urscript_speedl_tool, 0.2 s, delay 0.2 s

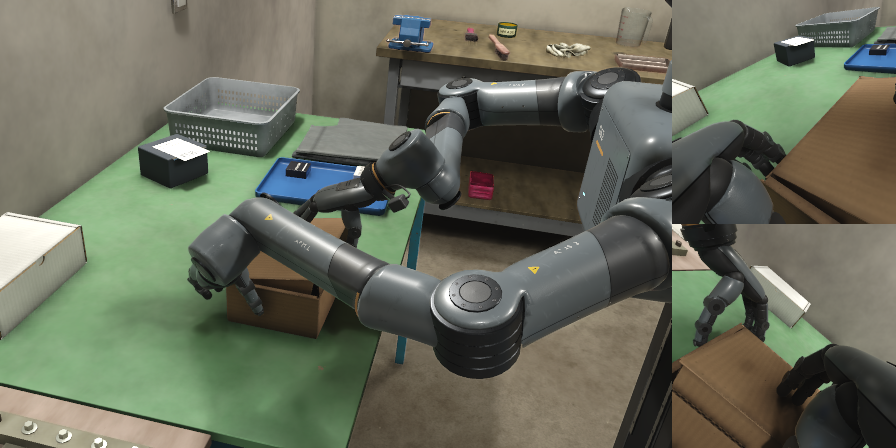R 10 581 965, -15 99 3, -97 -15 18, 63, tips 17 8 124, 27 86 125, 6 89 125, -16 87 121. L -128 630 885, 31 90 29, 68 0 -73, 79, tips 17 2 123, 28 -93 125, 6 -95 125, -17 -95 121. Base. Camera 1548, 2 49 87, 100 -5 0

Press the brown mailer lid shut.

speedl(in_tool([0.001, -0.005, 0.035, 0.39, 0.02, 0.00]), a=5) # right
rq_move(93) # right
set_thumb([0.000, 0.000, 0.000]) # right
set_index([0.000, 0.000, 0.000]) # right
set_middle([0.000, 0.000, 0.000]) # right
set_ring([0.000, 0.000, 0.000]) # right
speedl(in_tool([-0.087, 0.039, -0.162, 0.00, 0.00, 0.00]), a=5) # left
rq_move(43) # left
set_thumb([0.000, 0.000, 0.000]) # left
set_index([0.000, 0.000, 0.000]) # left
set_middle([0.000, 0.000, 0.000]) # left
set_ring([0.000, 0.000, 0.000]) # left
set_base([0.000, 0.000, 0.00])
